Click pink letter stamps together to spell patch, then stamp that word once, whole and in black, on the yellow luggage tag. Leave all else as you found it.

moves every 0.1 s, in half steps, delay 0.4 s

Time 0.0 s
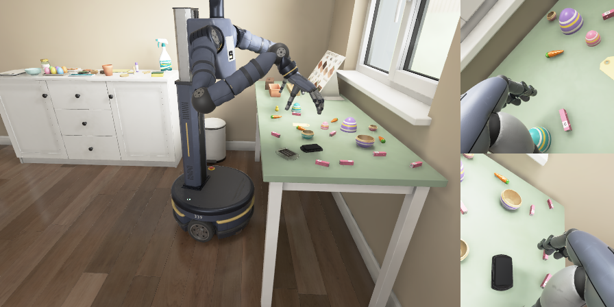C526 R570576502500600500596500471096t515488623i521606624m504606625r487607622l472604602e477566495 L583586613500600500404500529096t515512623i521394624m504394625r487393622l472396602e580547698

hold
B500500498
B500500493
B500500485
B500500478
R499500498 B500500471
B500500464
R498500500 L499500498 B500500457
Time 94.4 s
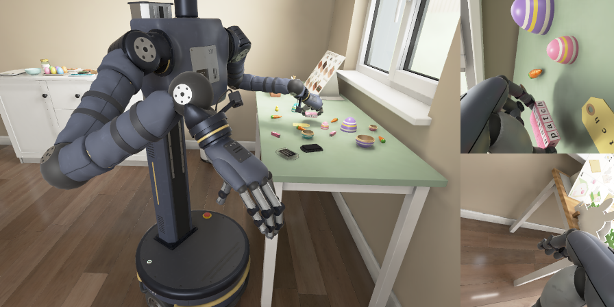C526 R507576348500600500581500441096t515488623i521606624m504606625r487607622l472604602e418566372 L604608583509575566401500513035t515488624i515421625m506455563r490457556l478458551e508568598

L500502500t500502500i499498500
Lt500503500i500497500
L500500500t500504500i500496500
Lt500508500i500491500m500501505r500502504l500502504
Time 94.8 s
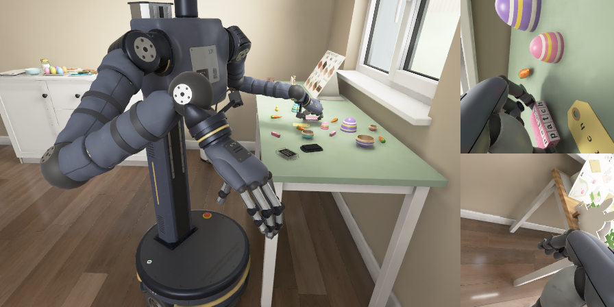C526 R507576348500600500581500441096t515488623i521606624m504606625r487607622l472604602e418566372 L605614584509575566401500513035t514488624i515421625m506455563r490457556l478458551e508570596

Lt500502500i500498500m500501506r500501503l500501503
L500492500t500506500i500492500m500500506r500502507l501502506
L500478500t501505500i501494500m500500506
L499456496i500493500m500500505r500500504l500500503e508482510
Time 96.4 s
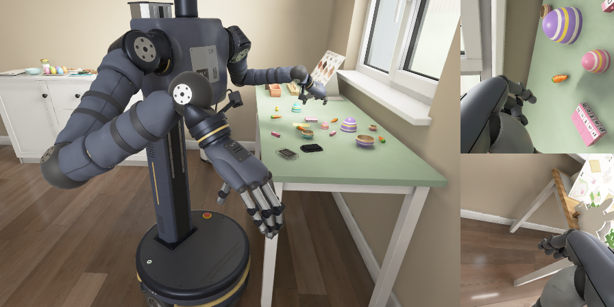C526 R507576348500600500581500441096t515488623i521606624m504606625r487607622l472604602e418566372 L604592578509575566401500513054t515501625i515406626m506457574r490459566l479461559e513565599

L479472530
L469460542
L470460540
L477470529
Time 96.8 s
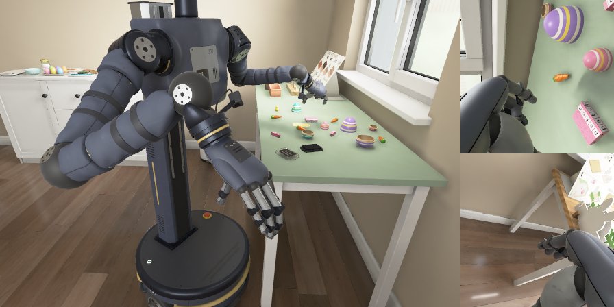C526 R507576348500600500581500441096t515488623i521606624m504606625r487607622l472604602e418566372 L604591579509575566401500513054t515501625i515406626m506457574r490459566l479461559e513564599

L488482518e482506496
hold
hold
hold
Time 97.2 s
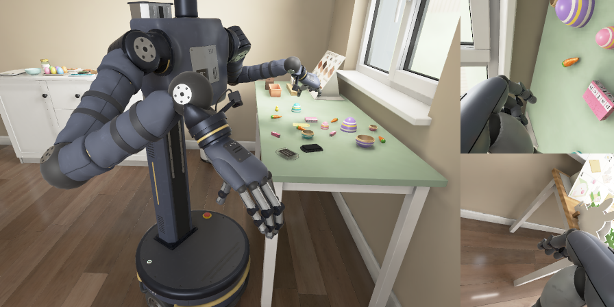C526 R507576348500600500581500441096t515488623i521606624m504606625r487607622l472604602e418566372 L598584586509575565401500513054t515501625i515406626m506457574r490459566l479461559e505563601

hold
hold
hold
hold
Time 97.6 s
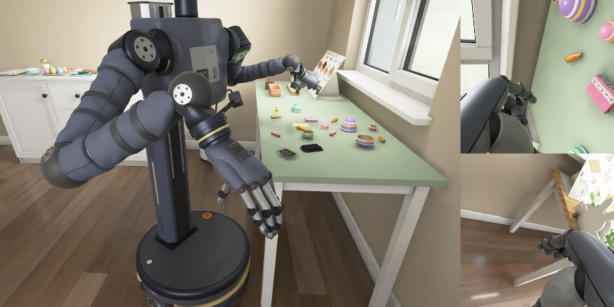C526 R507576348500600500581500441096t515488623i521606624m504606625r487607622l472604602e418566372 L597582589509575566401500513054t515501625i515406626m506457574r490459566l479461559e502564600

hold
hold
hold
hold
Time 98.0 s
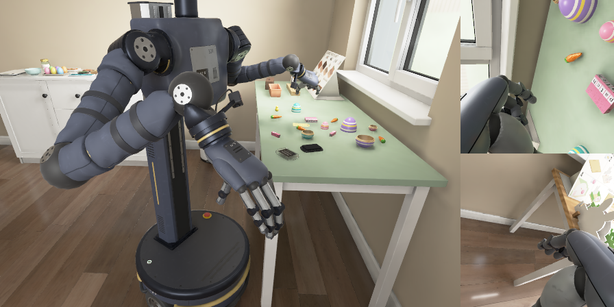C526 R507576348500600500581500441096t515488623i521606624m504606625r487607622l472604602e418566372 L597582589509575566401500513054t515501625i515406626m506457574r490459566l479461559e502564600

hold
hold
hold
hold
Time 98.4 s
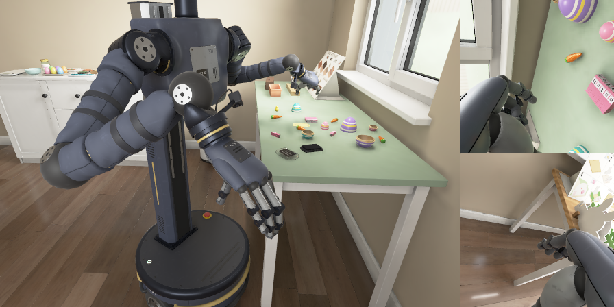C526 R507576348500600500581500441096t515488623i521606624m504606625r487607622l472604602e418566372 L597582589509575566401500513054t515501625i515406626m506457574r490459566l479461559e502564600

done
